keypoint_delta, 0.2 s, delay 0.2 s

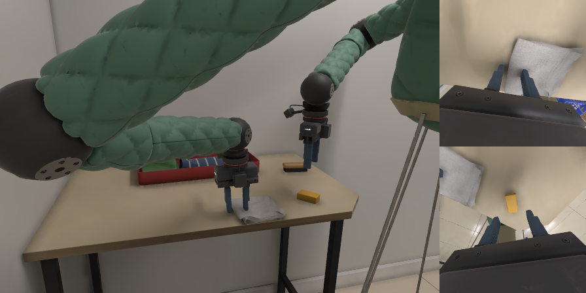R 268 293 858, 0 100 0, 54 -1 84, 56. L 48 398 776, 5 100 1, 98 -5 21, 36. Base. Camera 417, 0 28 96, 100 0 0

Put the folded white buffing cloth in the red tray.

R500500500 L501504500495501499511501503 B500500500
